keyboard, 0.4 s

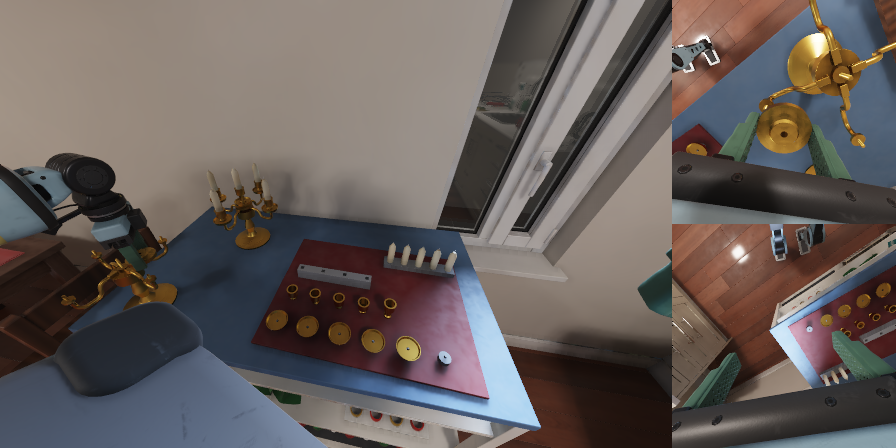R 251 111 53, 0 100 0, -86 0 50, 110. L -465 379 385, 0 100 0, -52 0 85, 58. Base. Head 30 36. Camera 591, 0 59 80, 100 0 0

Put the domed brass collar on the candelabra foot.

L> a74 f5 w15 e7 x10
